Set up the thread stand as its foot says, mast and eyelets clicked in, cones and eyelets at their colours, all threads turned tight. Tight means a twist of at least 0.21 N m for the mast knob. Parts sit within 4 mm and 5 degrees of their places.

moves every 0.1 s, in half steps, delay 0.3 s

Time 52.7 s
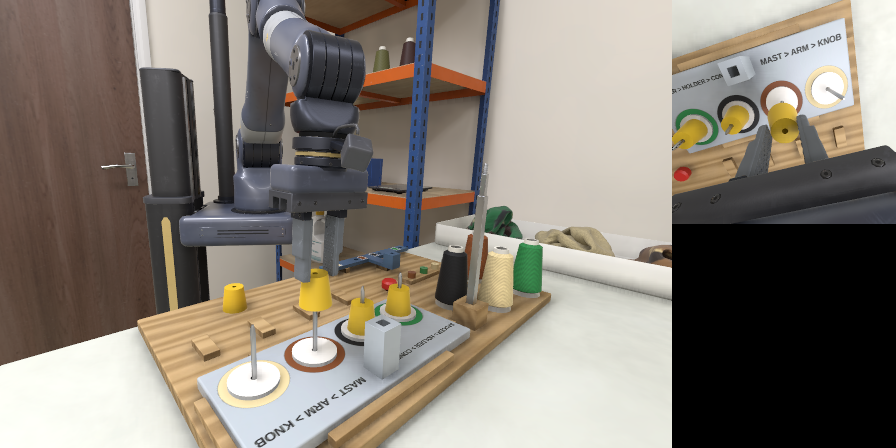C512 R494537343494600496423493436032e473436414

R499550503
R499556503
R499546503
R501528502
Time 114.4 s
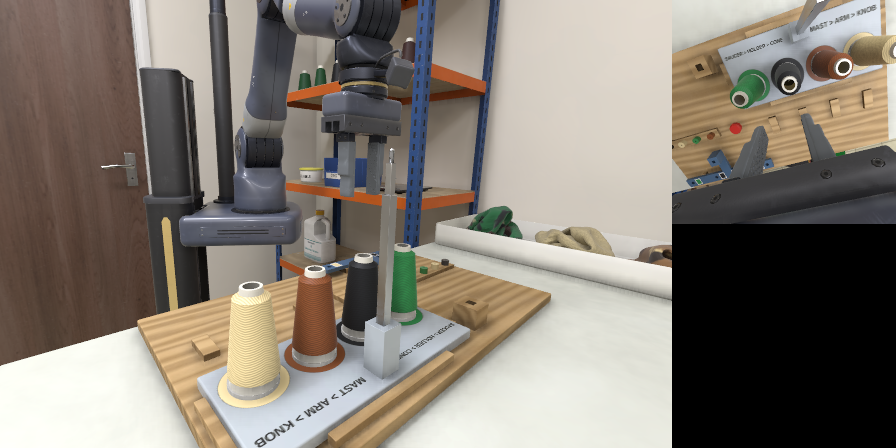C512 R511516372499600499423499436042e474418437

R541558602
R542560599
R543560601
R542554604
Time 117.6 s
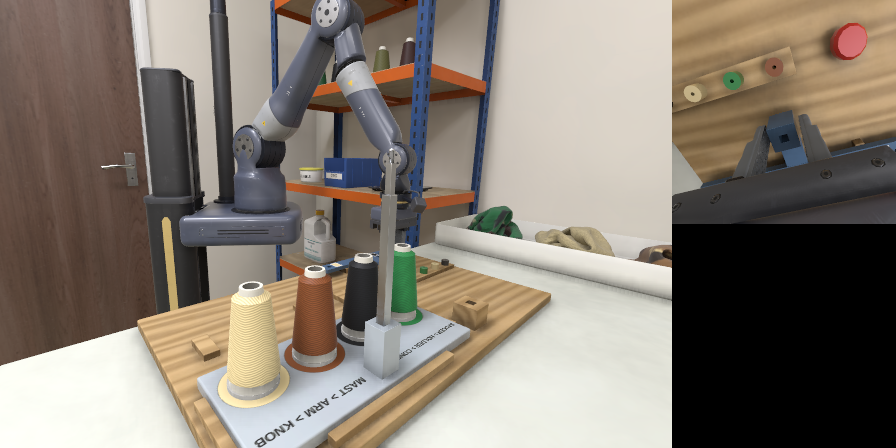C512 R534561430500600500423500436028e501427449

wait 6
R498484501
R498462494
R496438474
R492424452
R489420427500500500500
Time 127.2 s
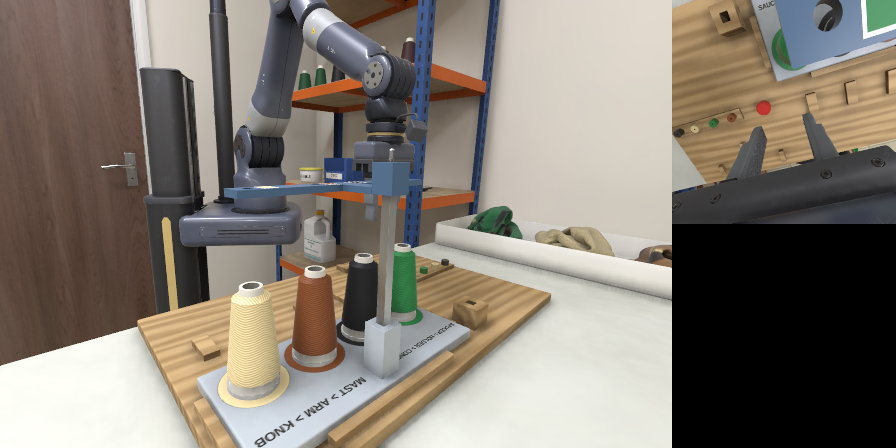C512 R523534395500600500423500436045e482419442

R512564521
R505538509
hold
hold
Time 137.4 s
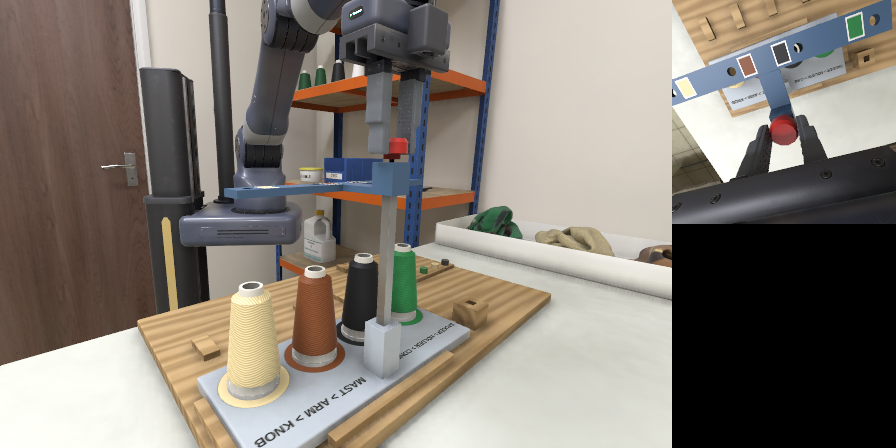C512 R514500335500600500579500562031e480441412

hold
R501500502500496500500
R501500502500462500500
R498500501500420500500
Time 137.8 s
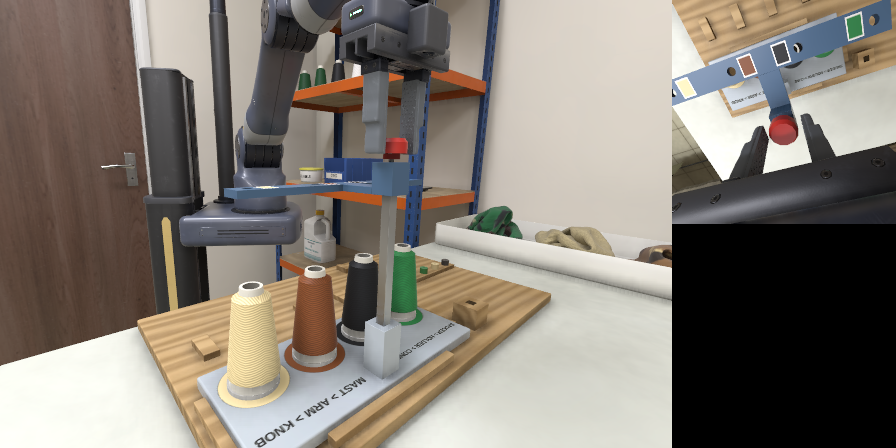C512 R514500335500600500579500561041e480441412

R498500501499396498500
R499500503499392498500
R499498503500392500500
R499496503500390500500
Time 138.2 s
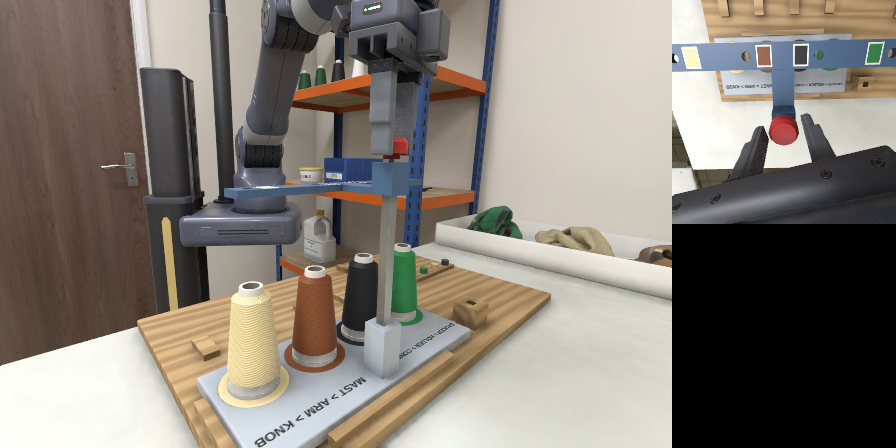C512 R514500335500600500539500592041e480441412

R501498502500390500500
R499498503500392500500
R499500503500392500500
R499498503500392500500
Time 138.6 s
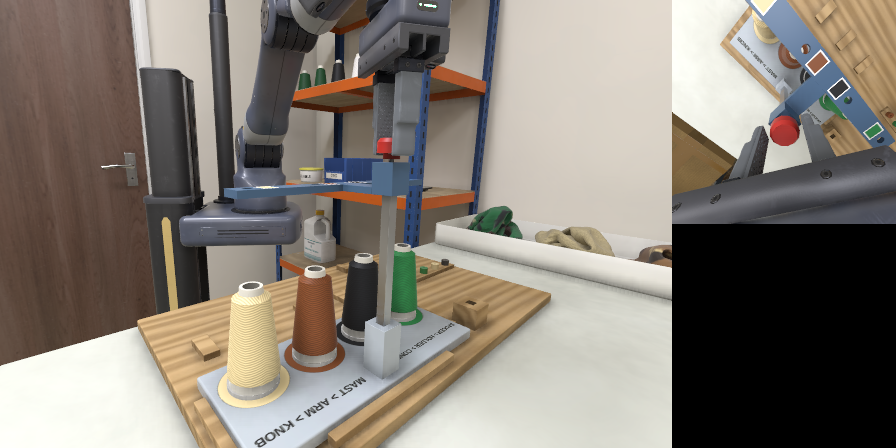C512 R514500335500600500459500591041e480441412

R501498502500390500500
R501498502500390500500
R499498503500390500500
R499498503500392500500
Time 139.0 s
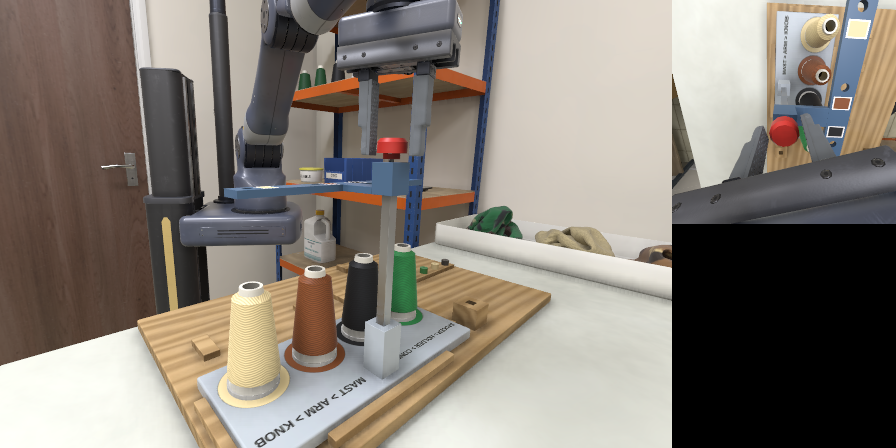C512 R514500335500600500405500532041e480441412

R499498503500392500500
R499500503500390500500
R499498503500390500500
R499498503500390500500
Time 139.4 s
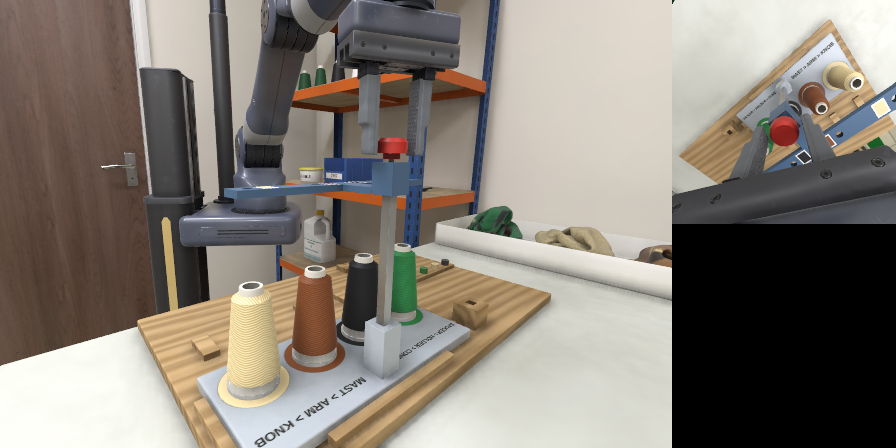C512 R514500335500600500412500453041e480441412

R501498502500392500500
R501498502500392500500
R499498503500390500500
R499498503500390500500
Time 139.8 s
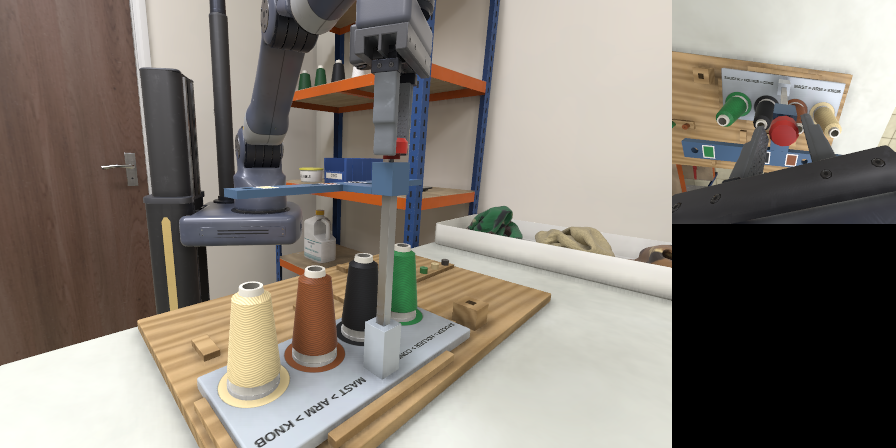C512 R514500335500600500474500403041e480440412

R498498501500392500500
R501500502500392500500
R499500503500390500500
R499498503500390500500
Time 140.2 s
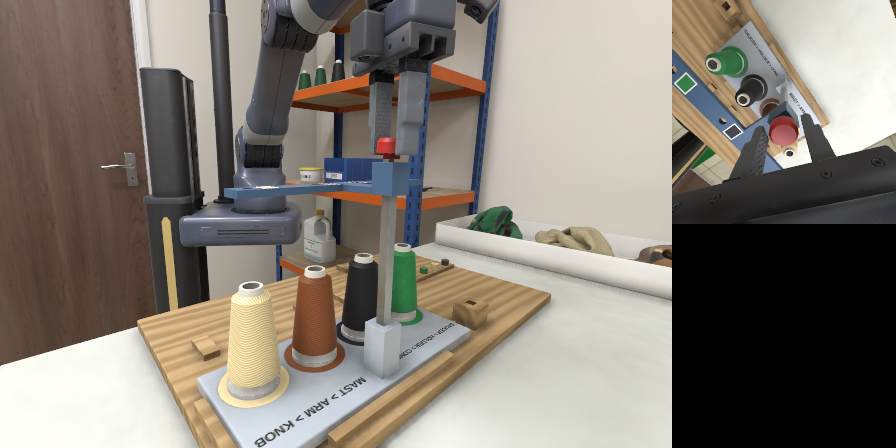C512 R514500335500600500553500415041e480441412

R499498503500390500500
R501498502500396500500
R501498502499428498500
R499498503499472498500
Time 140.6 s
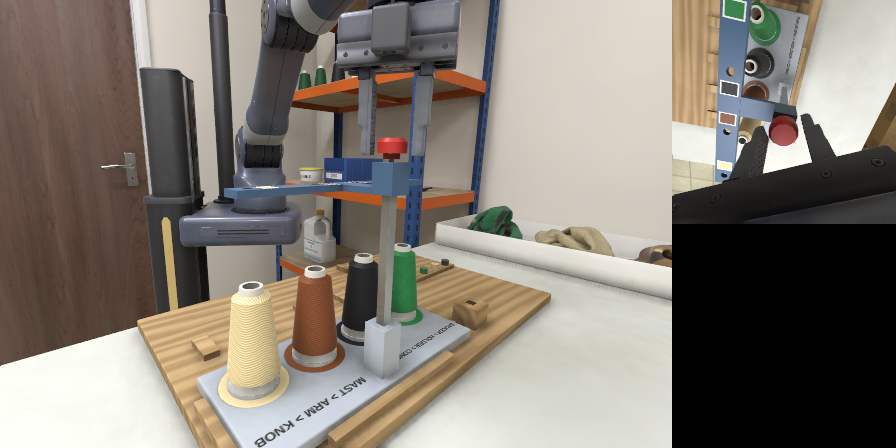C512 R514500335499600500598500483041e480441412

hold
R499498503500500500485
hold
hold
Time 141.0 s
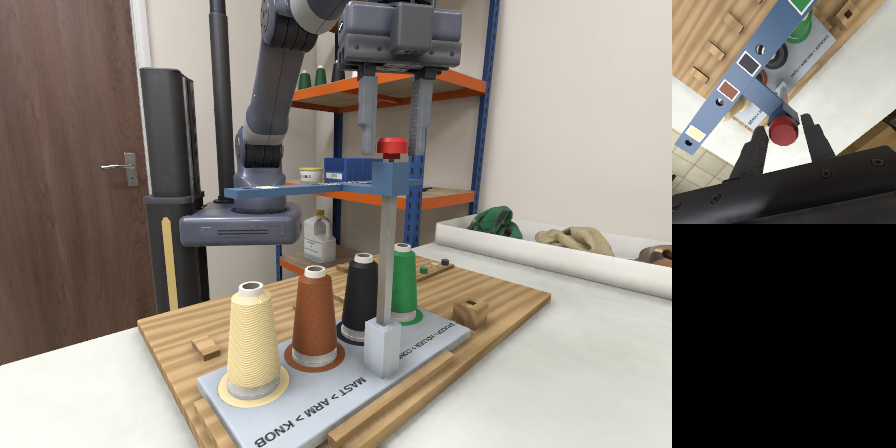C512 R514500335500600500599500515041e479440413

hold
R500498500500504500500
R500498500500538500495
R501498502498580501500
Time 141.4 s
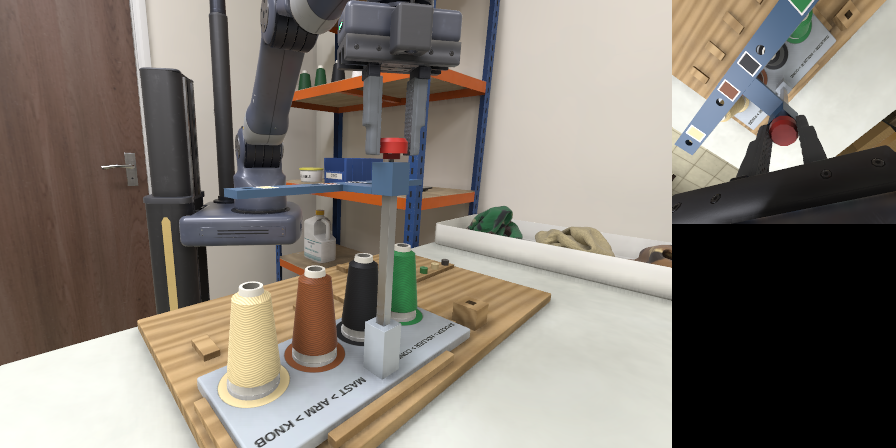C512 R514500335500600500599500515031e479440413

R501498502498604501500
R499498503500608500500
R501498502500608500500
R501498502500608500500
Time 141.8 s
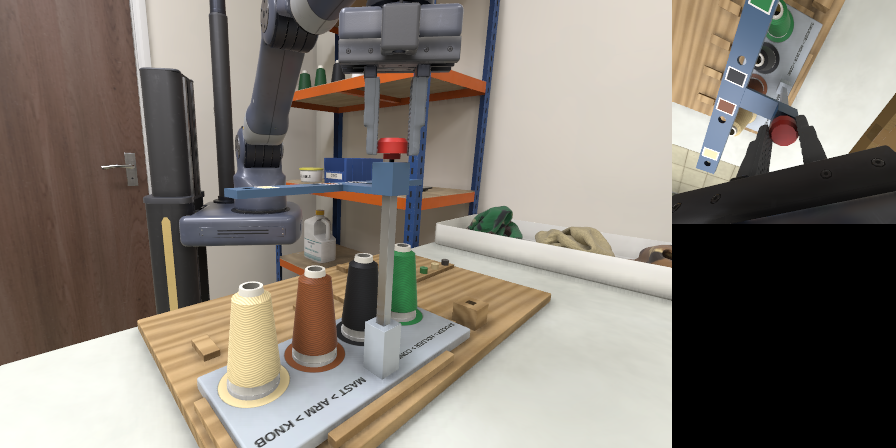C512 R514500335500600500594500465031e479440413

R501498502500608500500
R501498502500608500500
R501498502500608500500
R501498502500610500500
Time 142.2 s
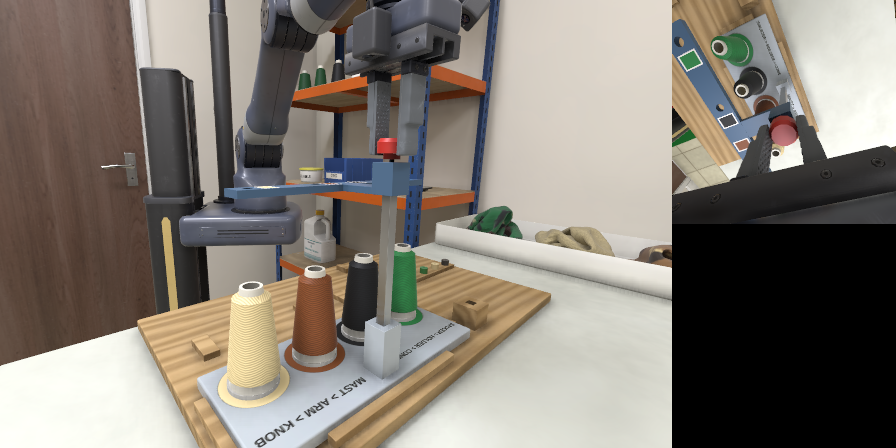C512 R514500335500600500538500408031e480440413

R501498502500608500500
R501498502500610500500
R501498502499608498500
R501498502499610498500
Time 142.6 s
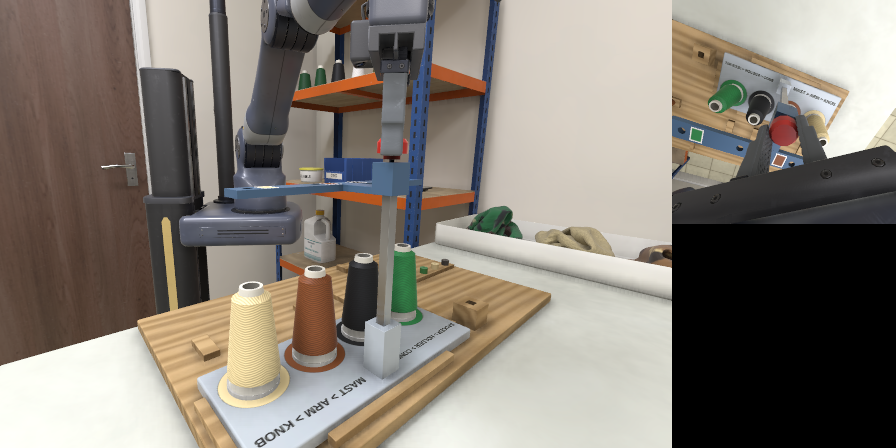C512 R514500335499600500458499409031e480440413

R500498500500610500500
R500498500500608500500
R501498502499608498500
R501498502499610498500
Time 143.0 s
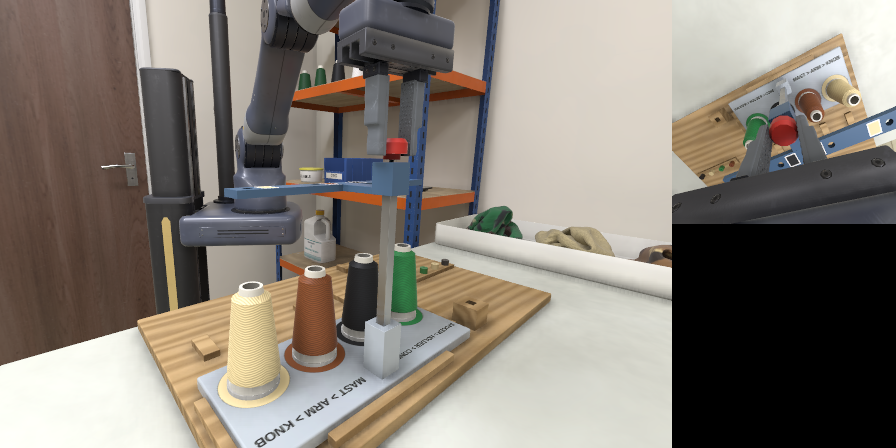C512 R514500335499600500405499468031e480441412

R500498500500610500500
R500498500500610500500
R501498502497608499500
R501498502498610501500
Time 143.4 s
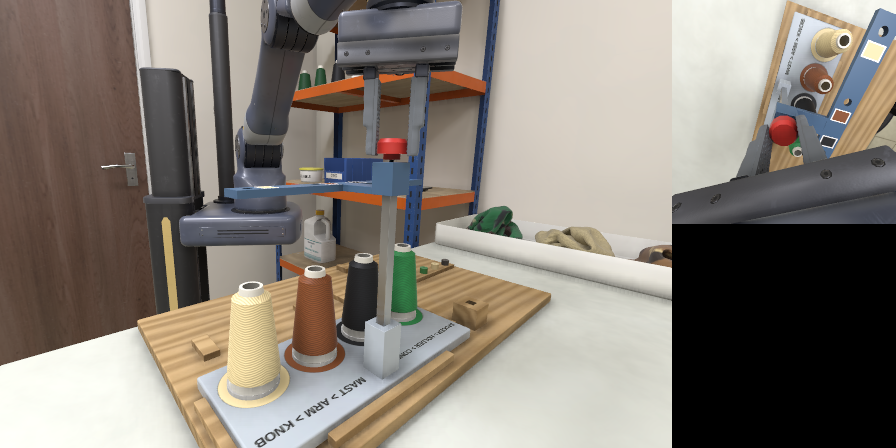C512 R514500335499600500412499548031e480441412

R500498500500610500500
R498498501499608498500
R499498503498608501500
R501498502498610501500
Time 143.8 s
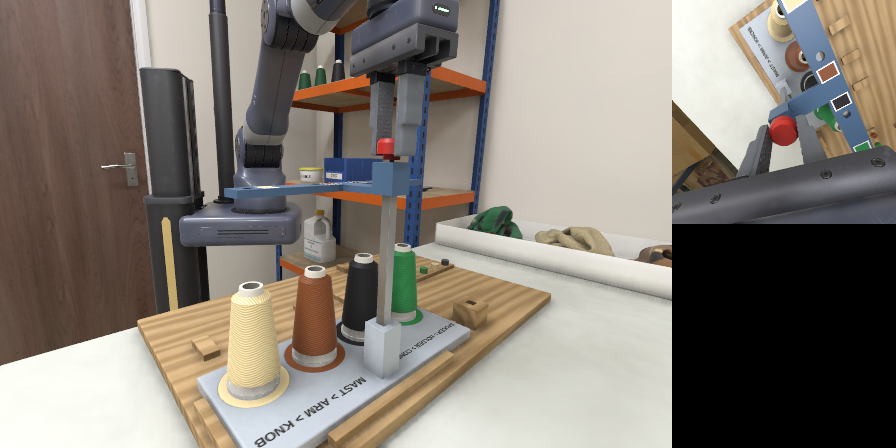C512 R514500335500600500476500597031e480441412

R500498500498610501500
R500498500500604500500
R498498501498570501500
R499498503498530501500
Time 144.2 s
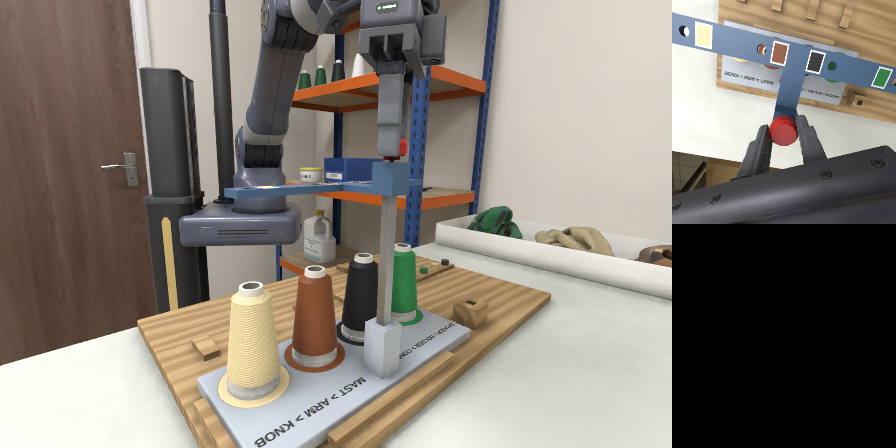C512 R514500335500600500555500584031e480441412

hold
hold
R500498500500500500510
hold
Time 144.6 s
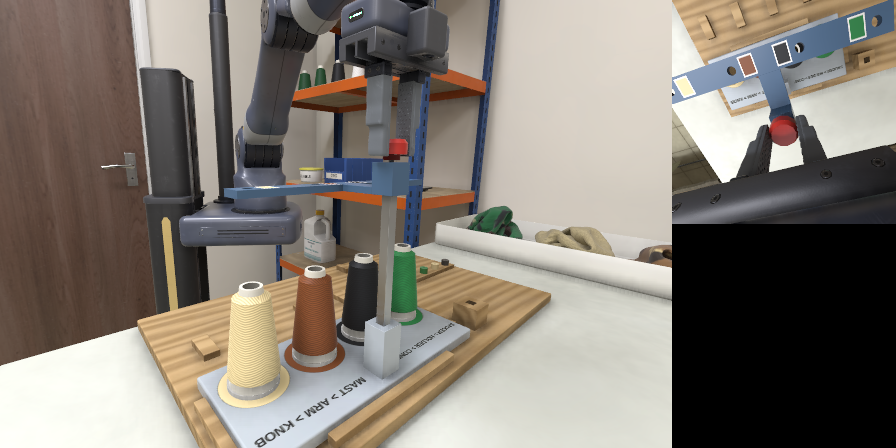C512 R514500335500600500578500562031e479440413

hold
R500498504
R500498504498482501500
R499498503500440500500
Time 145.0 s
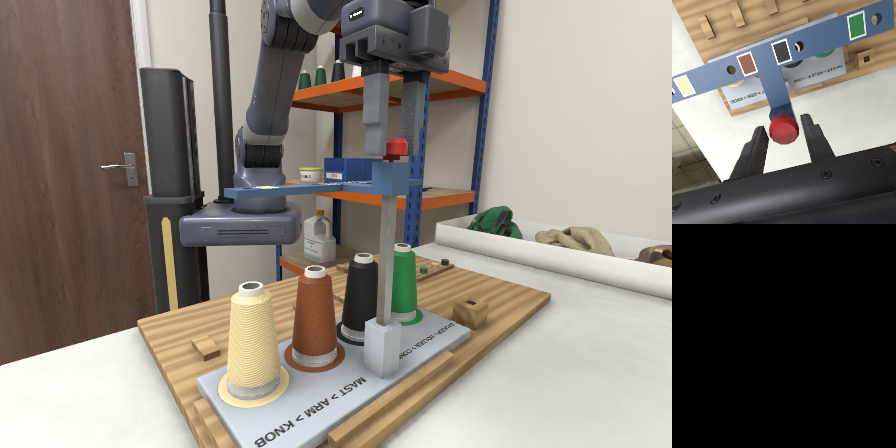C512 R514500335500600500578500562041e480441412

R499498503500406500500
R498498501500396500500
R499498503500390500500
R501500502500390500500
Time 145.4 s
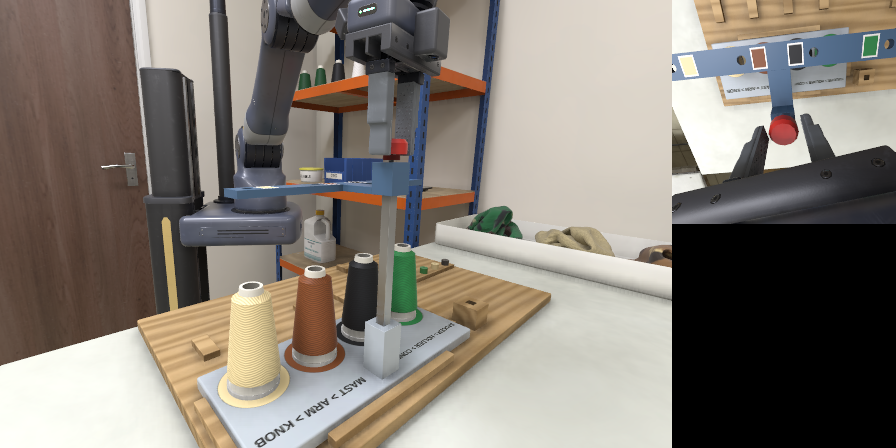C512 R514500335500600500548500588041e480440412

R501498502500390500500
R499498503500392500500
R499498503500392500500
R499498503500390500500
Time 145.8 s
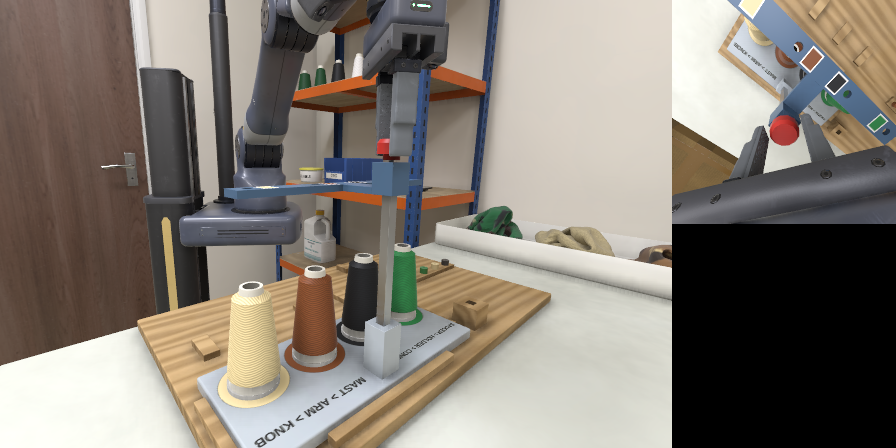C512 R514500335500600500468500595041e480441412

R499498503500390500500
R499498503500392500500
R501498502500390500500
R501498502500390500500
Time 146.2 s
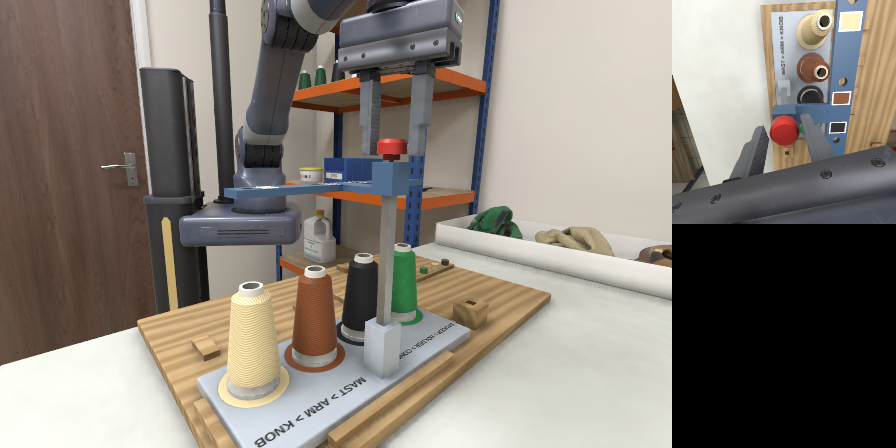C512 R514500335500600499409500541041e480440413

R499498503500390500500
R499498503500394500500
R498500501500392500500
R499500503500390500500
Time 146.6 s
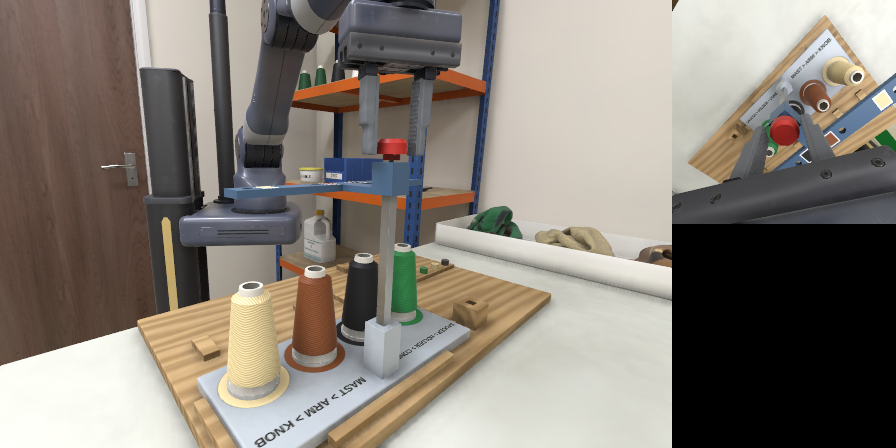C512 R514500335500600499408500461041e479440413

R499498503500392500500
R501498502500394500500
R501498502500392500500
R499498503500392500500
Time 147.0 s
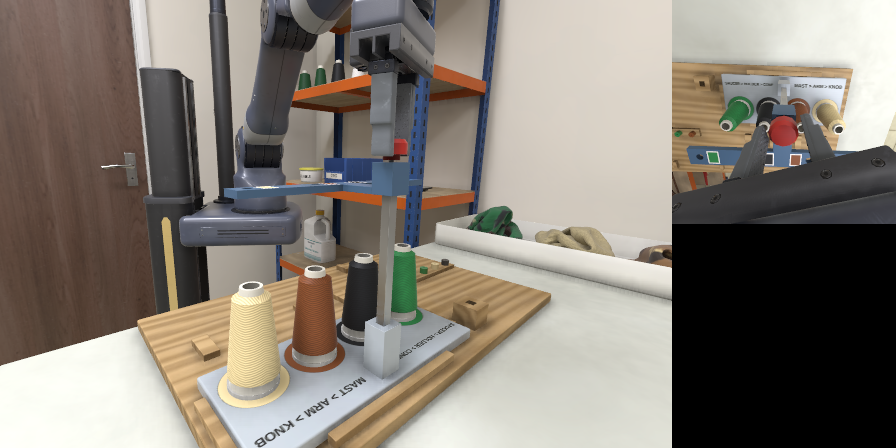C512 R514500335500600500466500406041e479440413

R499498503498390501500
R499498503498390501500
R501498502500392500500
R501498502500392500500
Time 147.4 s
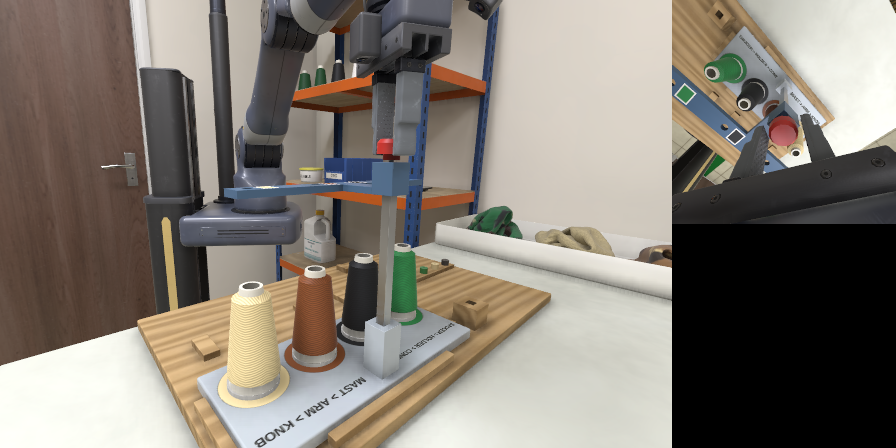C512 R514500335500600500546500411041e479440413

R499500503500390500500
R499498503500392500500
R498498501500408500500
R499498503500450500500
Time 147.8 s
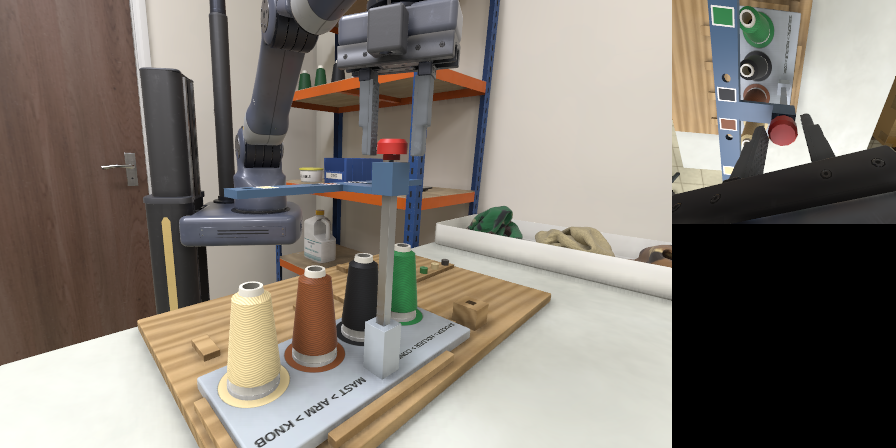C512 R514500335500600500596500473041e480440413

R499498503500486500500
hold
R501498502500500500485
hold
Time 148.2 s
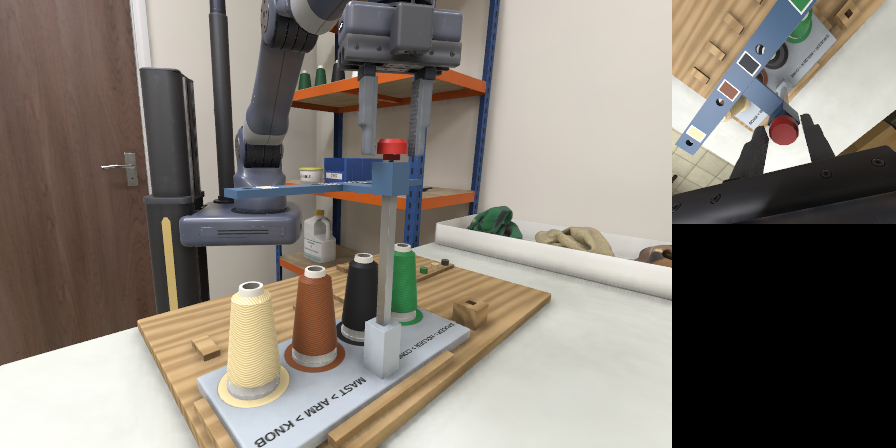C512 R514500335500600500599500515041e480441412

hold
hold
hold
hold
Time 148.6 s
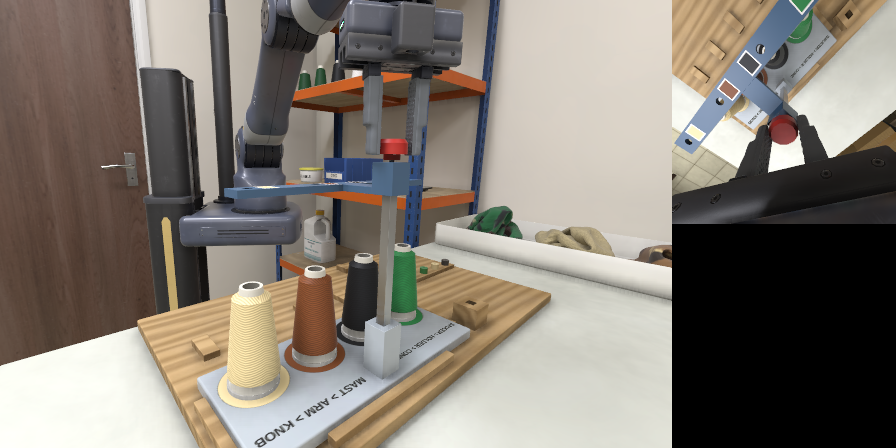C512 R514500335500600500599500515031e480441412

R499500503500518500500
R499500503500560500500
R499500503500594500500
R499500503500606500500
R501500502500610500500
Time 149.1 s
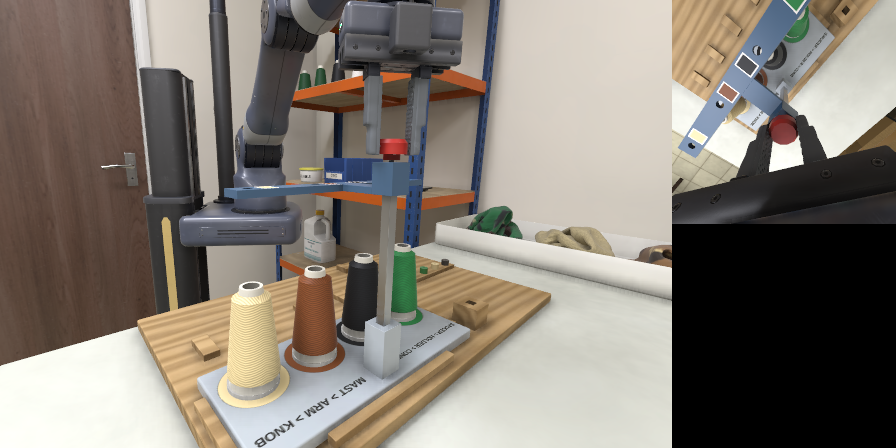C512 R514500335500600500600500494031e480441412

R501498502500610500500
R501498502500610500500
R501498502498608501500
R501498502500608500500
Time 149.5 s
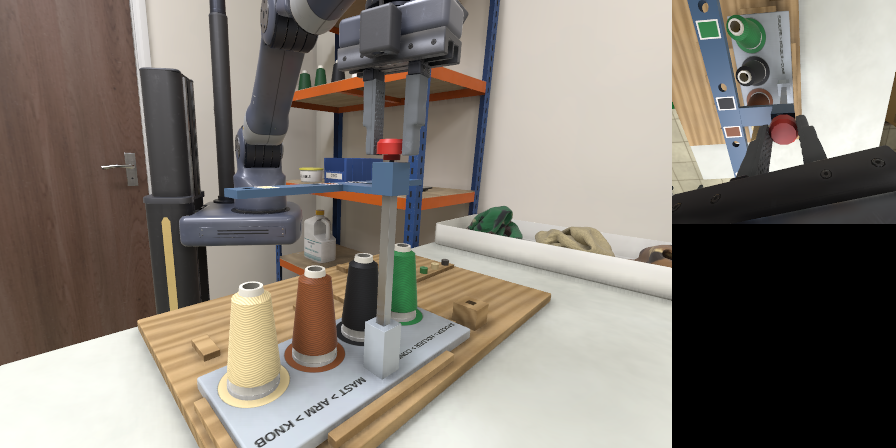C512 R514500335500600500565500424031e479441412

R501498502500610500500
R501498502500608500500
R501498502500608500500
R501498502500610500500
